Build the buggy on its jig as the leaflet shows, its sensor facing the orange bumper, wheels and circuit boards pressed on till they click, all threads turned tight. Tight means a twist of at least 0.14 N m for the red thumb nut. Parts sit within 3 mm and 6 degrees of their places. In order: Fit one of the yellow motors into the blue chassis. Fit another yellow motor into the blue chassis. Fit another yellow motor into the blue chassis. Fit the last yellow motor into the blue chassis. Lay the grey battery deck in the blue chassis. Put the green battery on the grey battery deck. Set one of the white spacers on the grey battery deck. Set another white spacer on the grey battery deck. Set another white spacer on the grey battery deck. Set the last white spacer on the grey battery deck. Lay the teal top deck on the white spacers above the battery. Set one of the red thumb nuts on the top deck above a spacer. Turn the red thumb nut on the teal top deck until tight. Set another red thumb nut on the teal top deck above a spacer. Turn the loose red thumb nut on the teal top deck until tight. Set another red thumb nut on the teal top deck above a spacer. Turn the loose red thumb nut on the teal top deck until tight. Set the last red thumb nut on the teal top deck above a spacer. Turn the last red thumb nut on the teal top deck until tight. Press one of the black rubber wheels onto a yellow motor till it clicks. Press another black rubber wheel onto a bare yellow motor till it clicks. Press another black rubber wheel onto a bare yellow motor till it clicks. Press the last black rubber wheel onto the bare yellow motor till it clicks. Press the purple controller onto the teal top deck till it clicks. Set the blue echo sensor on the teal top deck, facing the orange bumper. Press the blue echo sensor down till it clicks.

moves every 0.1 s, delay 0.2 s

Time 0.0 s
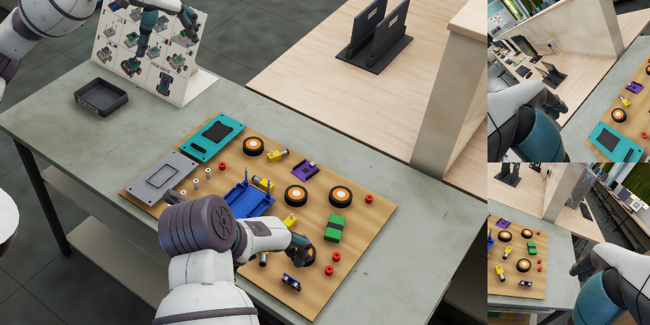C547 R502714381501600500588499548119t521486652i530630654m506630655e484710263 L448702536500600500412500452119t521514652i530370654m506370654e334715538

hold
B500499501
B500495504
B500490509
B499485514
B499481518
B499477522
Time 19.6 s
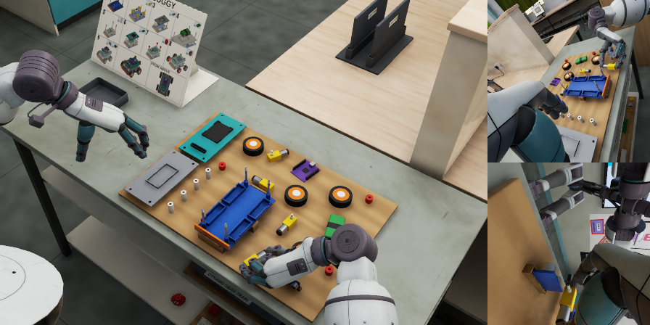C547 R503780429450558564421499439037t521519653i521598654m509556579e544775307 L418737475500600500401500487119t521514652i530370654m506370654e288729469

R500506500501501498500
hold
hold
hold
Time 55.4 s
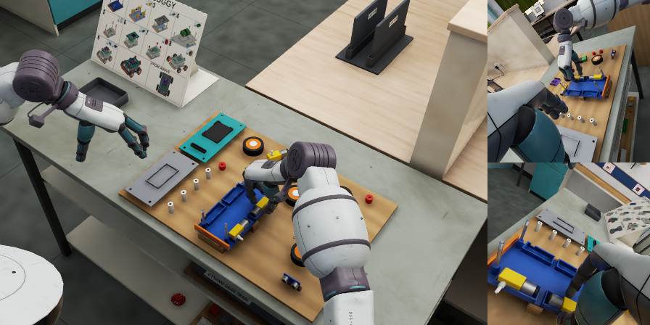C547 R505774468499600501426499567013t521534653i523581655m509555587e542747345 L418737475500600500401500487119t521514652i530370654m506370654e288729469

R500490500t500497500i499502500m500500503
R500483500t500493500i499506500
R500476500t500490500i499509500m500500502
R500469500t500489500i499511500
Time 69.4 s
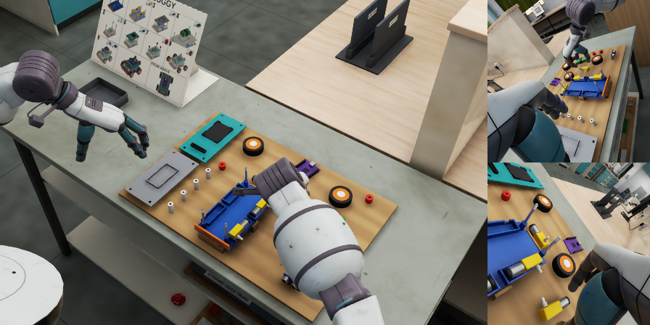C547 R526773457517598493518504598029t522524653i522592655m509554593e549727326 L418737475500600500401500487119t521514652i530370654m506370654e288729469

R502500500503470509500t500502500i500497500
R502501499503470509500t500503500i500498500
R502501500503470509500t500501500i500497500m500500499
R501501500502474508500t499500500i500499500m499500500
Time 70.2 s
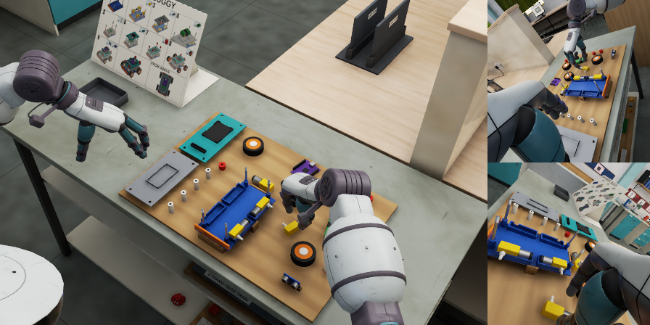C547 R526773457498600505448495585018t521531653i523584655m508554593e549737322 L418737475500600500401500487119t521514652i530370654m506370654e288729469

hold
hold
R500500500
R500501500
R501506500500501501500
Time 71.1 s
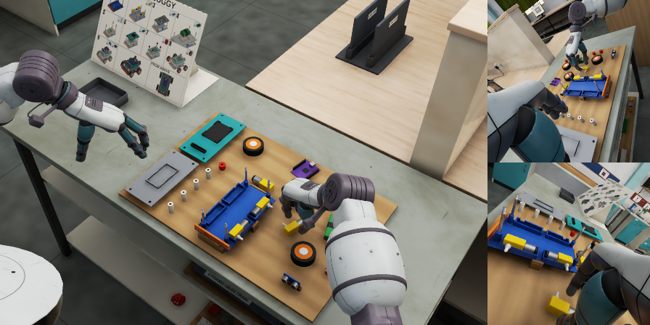C547 R527778457496600505445494584018t521531653i523585655m508555593e549741323 L418737475500600500401500487119t521514652i530370654m506370654e288729469

R500503500
hold
Rt500503500i500497500
Rt500505500i500496500
Ri500496500
Rt500504500i500496500
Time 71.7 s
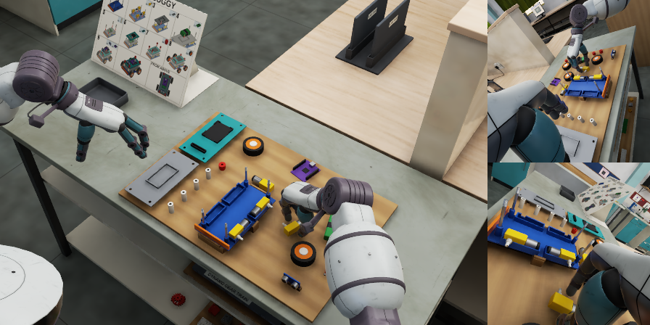C547 R527781457496600505446494584017t521532653i523585655m508554593e549742323 L418737475500600500401500487119t521514652i530370654m506370654e288729469

Rt500504500i501496500
Rt500504500i501495500
Rt500504500i501495500
Rt500504500i500496500
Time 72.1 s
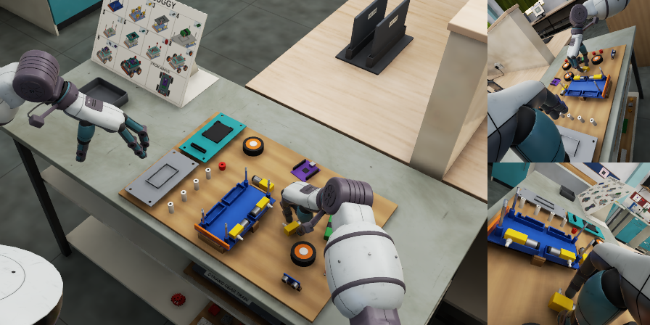C547 R527781457496600505446494584009t522537653i523580655m508554593e549742323 L418737475500600500401500487119t521514652i530370654m506370654e288729469

Rt500500499i499500500
Rt500505498i500495498m501500499
R500500500t501510497i502490497m501499496
Rt501514496i502487496
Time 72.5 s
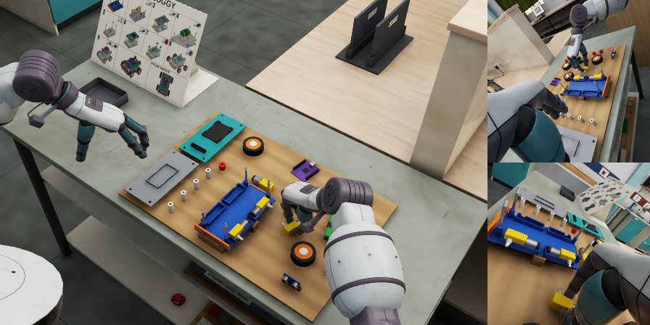C547 R527781457496600505446494584006t522540653i524577655m508554593e549742323 L418737475500600500401500487119t521514652i530370654m506370654e288729469

Rm500500496
Rm500500496
Ri502488496m500500496
Rm500500496
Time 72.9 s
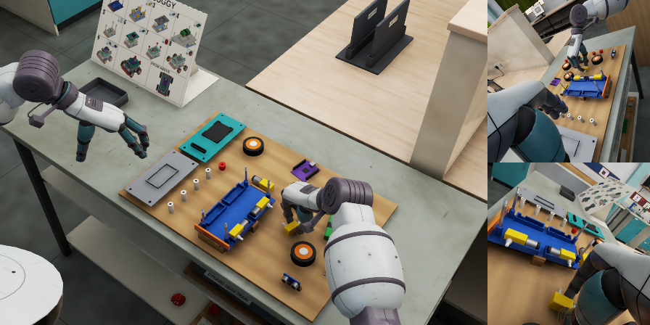C547 R527781457496600505446494584003t521541653i524575654m509554589e549742323 L418737475500600500401500487119t521514652i530370654m506370654e288729469

Rm500500496
hold
Rm500500496
R500498500
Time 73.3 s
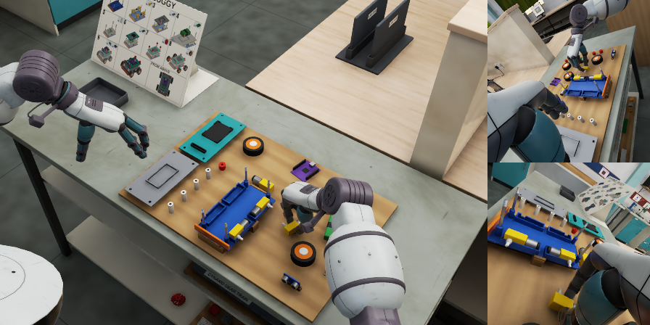C547 R527781457496600505446494584003t521541653i524575654m509554583e549742323 L418737475500600500401500487119t521514652i530370654m506370654e288729469

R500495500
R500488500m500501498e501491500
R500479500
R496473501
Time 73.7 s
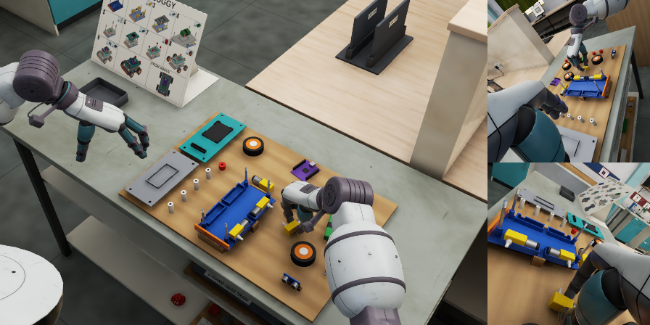C547 R527780457496600505446494584003t521541653i524575654m509554580e549741323 L418737475500600500401500487119t521514652i530370654m506370654e288729469

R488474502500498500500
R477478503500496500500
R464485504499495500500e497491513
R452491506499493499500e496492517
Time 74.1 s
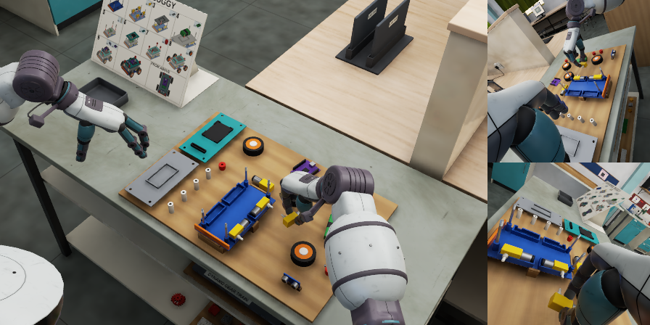C547 R525770457496600505445494583004t521541653i524575654m509555579e549737324 L418737475500600500401500487119t521514652i530370654m506370654e288729469

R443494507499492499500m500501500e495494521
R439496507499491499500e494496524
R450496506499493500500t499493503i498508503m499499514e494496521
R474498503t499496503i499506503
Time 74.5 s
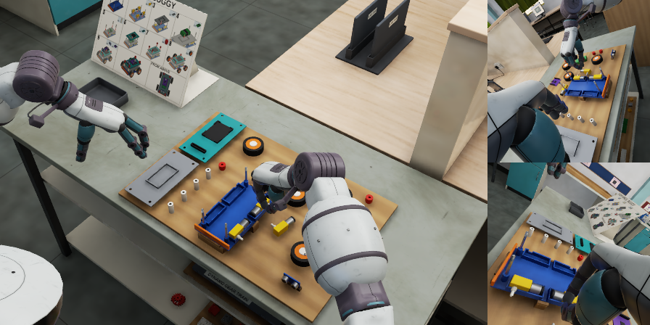C547 R506766459497600504437495578000t522550650i525566652m509555579e548734331 L418737475500600500401500487119t521514652i530370654m506370654e288729469

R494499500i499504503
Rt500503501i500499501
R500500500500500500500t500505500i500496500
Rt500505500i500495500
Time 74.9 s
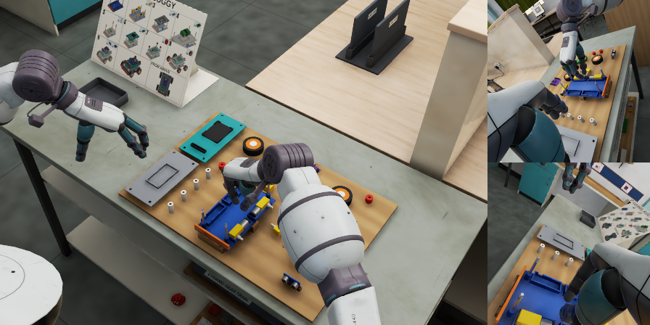C547 R492765461498600502433497574000t521545653i524573655m508554592e546733336 L418737475500600500401500487119t521514652i530370654m506370654e288729469

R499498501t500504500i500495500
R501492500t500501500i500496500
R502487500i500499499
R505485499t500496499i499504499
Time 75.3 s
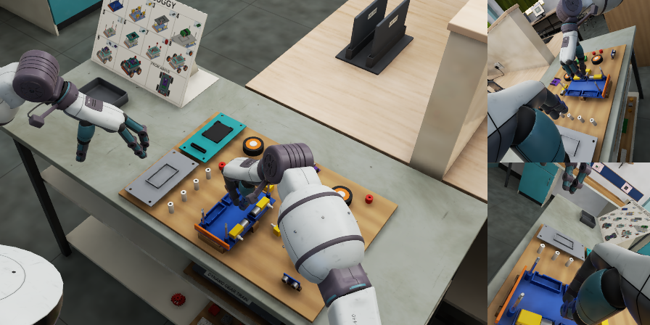C547 R492765461498600502432497574000t521550653i524568655m508554593e546733337 L418737475500600500401500487119t521514652i530370654m506370654e288729469

R512490498500501500500t500489500i498512500
R523503497500502501500t500485500i498513500
R534517495500503501500i499510500e505508484
R543526494500504501500e505511482
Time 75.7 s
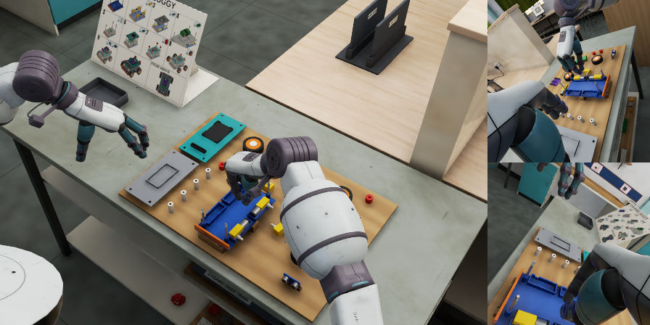C547 R495759461498600503433497574000t521546653i524572655m508554593e546731336 L418737475500600500401500487119t521514652i530370654m506370654e288729469

R546525494501504501500e505513481
R539521494501503501500e503513486
R529519495500502500500e502509489
R517515498
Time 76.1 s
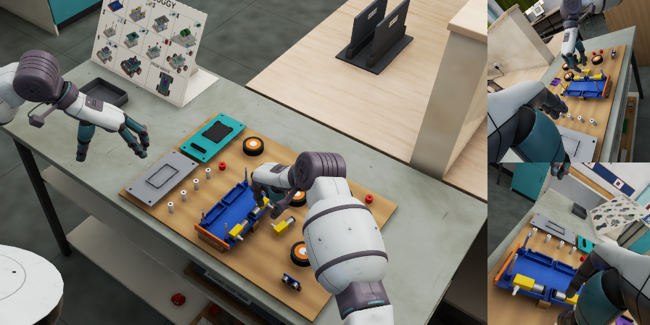C547 R513769458496600503437495578013t521535653i523581655m508554593e548737328 L418737475500600500401500487119t521514652i530370654m506370654e288729469

R508514499
hold
R500502500
R500500500
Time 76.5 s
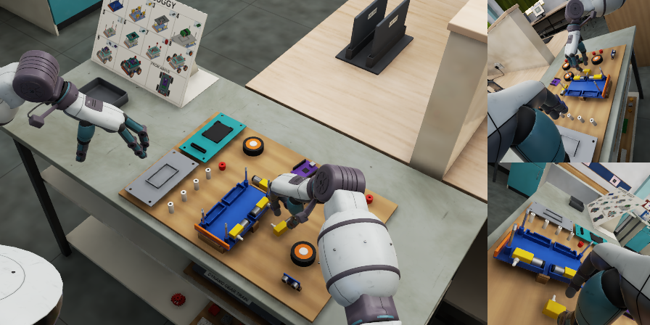C547 R520775457496600503438495578013t521534653i523581655m508554593e548739326 L418737475500600500401500487119t521514652i530370654m506370654e288729469

hold
R500502500
R499507500
R499512500
